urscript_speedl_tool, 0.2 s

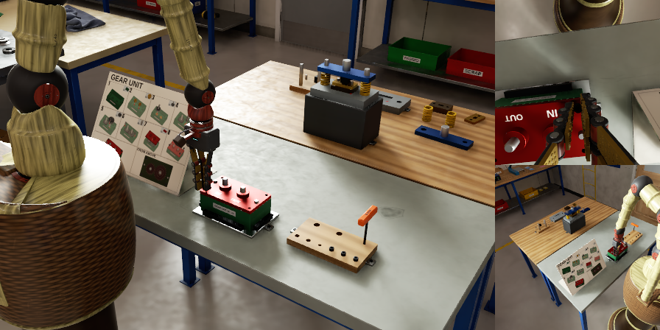R -121 881 1431, 1 100 0, -76 1 65, 10. Base. Camera 981, 0 50 87, 100 0 0

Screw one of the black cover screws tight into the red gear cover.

speedl(in_tool([0.000, 0.000, 0.000, 0.00, -0.01, 2.19]), a=5)
rq_move(255)
set_base([0.000, 0.000, 0.00])
